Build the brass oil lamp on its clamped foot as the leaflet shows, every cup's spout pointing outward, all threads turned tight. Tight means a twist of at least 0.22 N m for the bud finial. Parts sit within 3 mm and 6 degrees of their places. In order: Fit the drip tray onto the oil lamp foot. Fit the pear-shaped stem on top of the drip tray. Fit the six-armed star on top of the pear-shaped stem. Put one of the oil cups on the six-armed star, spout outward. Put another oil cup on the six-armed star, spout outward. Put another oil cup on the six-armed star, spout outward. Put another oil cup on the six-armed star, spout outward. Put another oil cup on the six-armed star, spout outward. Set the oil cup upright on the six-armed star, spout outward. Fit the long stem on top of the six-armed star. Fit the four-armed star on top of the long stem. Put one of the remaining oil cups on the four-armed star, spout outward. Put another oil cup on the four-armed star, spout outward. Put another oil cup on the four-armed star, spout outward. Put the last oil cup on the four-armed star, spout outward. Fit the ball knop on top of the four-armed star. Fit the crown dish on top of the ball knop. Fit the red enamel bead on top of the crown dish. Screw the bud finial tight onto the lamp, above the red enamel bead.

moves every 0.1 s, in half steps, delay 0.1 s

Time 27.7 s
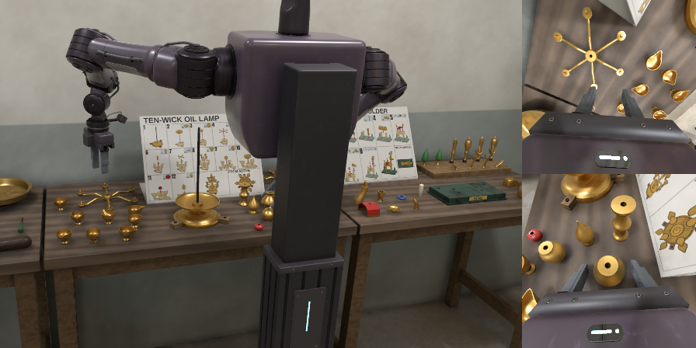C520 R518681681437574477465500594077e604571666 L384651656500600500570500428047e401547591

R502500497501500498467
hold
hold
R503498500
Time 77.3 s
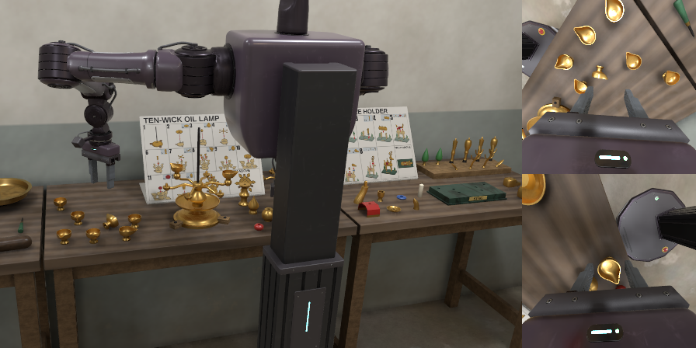C520 R530679641500600500504500400057e584568672 L394652628500600500414500551057e394552560

hold
hold
hold
R503500500500500500492
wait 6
R501486498500498500500
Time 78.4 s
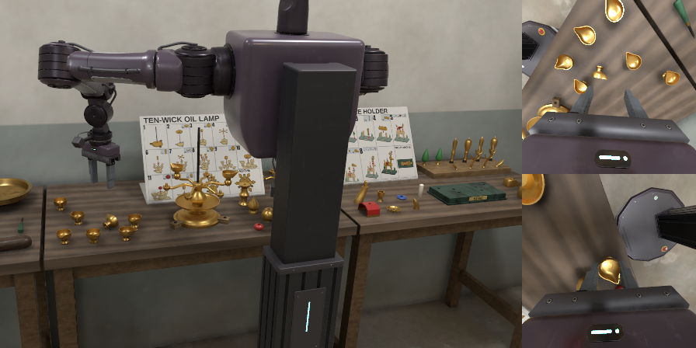C520 R530679641499600499504500400036e585568672 L394652628500600500414500551057e394552560

R497468498500492500500
R484452496500478500500e474466509
R471444492501460498500
R457446489501442498500
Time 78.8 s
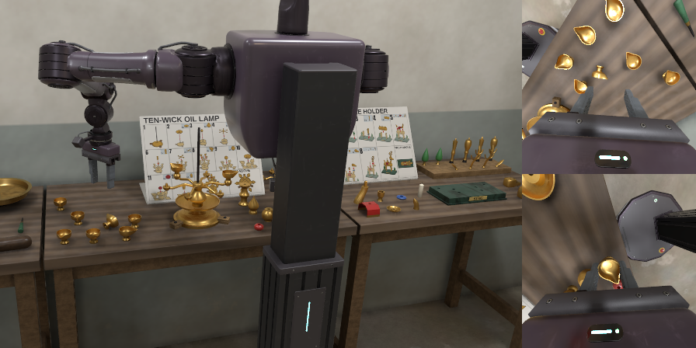C520 R528673640499600499512499401036e583564673 L394652628500600500414500551057e394552560

R444452485500430500500
R442456485500424500500
R442458485500422500500e432464498
R442458485502424501500e434460497
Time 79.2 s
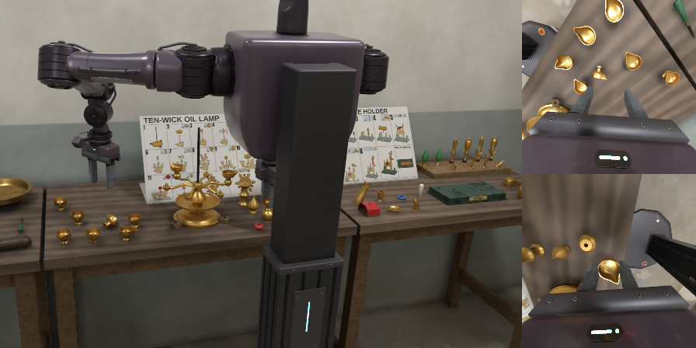C520 R517662638500600500559500419036e570556674 L393652628500600500414500551057e394552560

R442460485502424501500e434460489
R442462485500424500500e439464486
R440464484500424500500e441464482
R440464484499424502500e446464479
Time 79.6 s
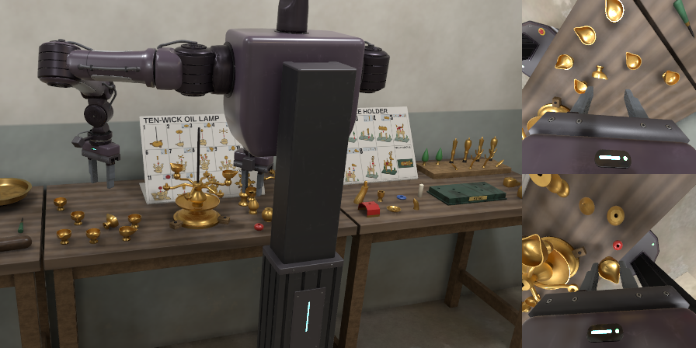C520 R503654635500600500594500466036e555548672 L394652628500600500414500551057e394552560

R442464485499424502500 Le497492508
R447468484500432500500
R455474487502442501500
R470482491502458501500
